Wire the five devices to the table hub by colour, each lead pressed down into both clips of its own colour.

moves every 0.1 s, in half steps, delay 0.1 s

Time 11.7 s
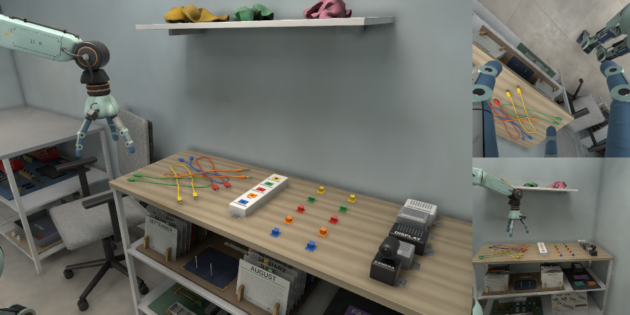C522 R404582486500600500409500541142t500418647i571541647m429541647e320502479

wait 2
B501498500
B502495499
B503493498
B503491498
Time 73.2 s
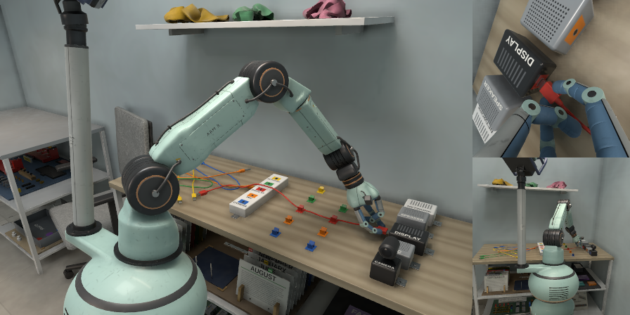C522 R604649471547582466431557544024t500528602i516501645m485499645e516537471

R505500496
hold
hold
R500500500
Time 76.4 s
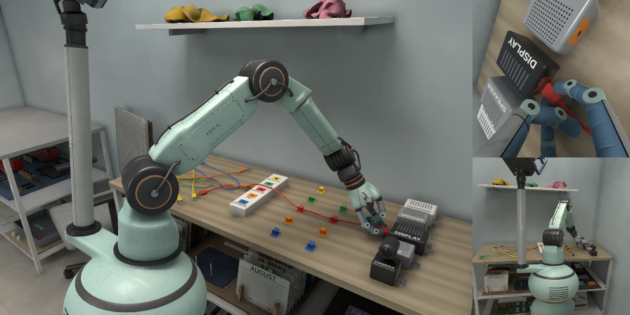C522 R605648470548582468432558545024t500528602i515503645m484501646e516537470

R505502496495500504500
hold
R504502494498500501500
hold
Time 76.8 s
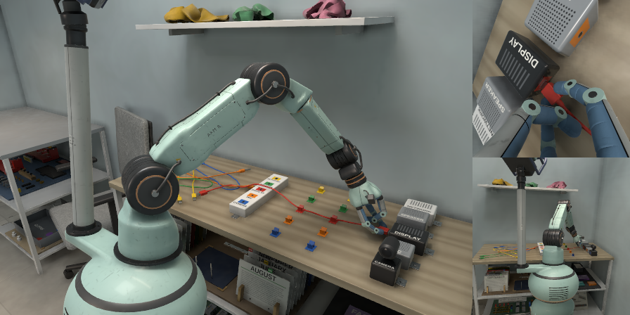C522 R605648470545582465430557543024t500528603i515504645m485501646e517538470

hold
R506500494498500501500
hold
R506502494501500497500
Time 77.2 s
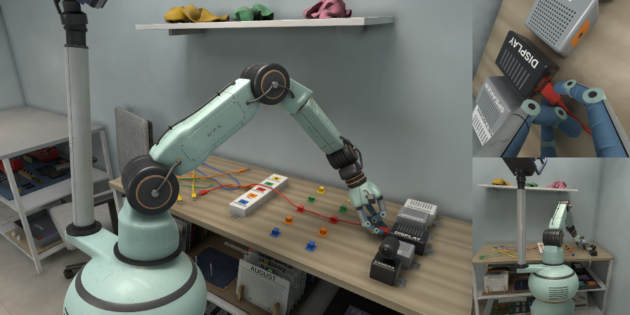C522 R605648470545582465429557542024t500528602i515504645m484501646e517539471

R507502491505500496500
hold
R508500493498502501500
R508502493
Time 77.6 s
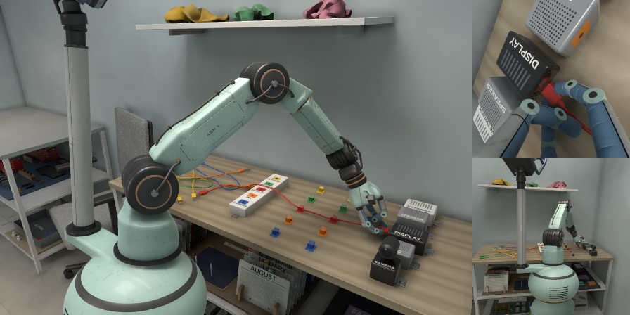C522 R605648470546582466430557543024t500528603i515504645m484502646e517538470

R506502494498500501500
R506502492
hold
hold
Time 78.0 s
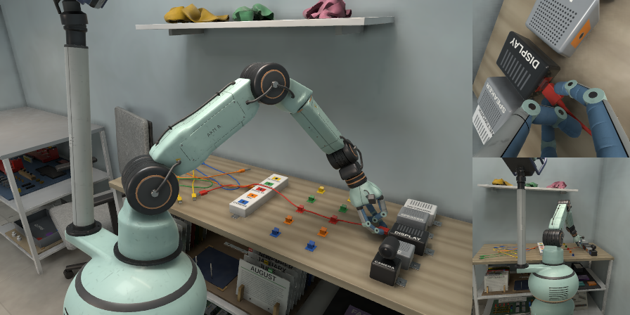C522 R605648470546582465430557542024t500528603i515505645m484502646e517538470

R507502491
R509502490
R511502490
R511504488
R511504488
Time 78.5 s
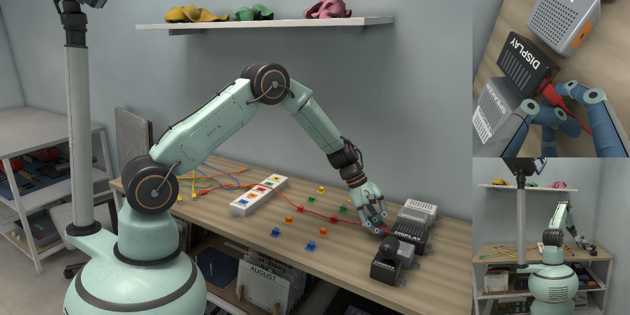C522 R605648470546582465430557542024t500528602i515505646m484503646e517539470

R511502488
hold
hold
hold
